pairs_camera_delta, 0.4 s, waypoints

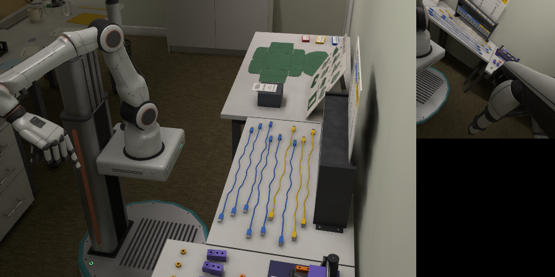R -495 79 1553, 4 83 55, 97 10 -21, 97, tips 21 -16 175, 22 143 178, 9 62 106, -14 57 93, -30 55 85. Base. Camera 1144, -3 -83 -55

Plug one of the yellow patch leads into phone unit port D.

position x=+1 y=+38 z=+24 grip=+1 thumb thumb_x=+0 thumb_y=+0 thumb_z=+0 index index_x=+0 index_y=+5 index_z=-2 middle middle_x=+0 middle_y=+0 middle_z=+0 ring ring_x=+0 ring_y=+0 ring_z=+0 little little_x=+1 little_y=+0 little_z=+0
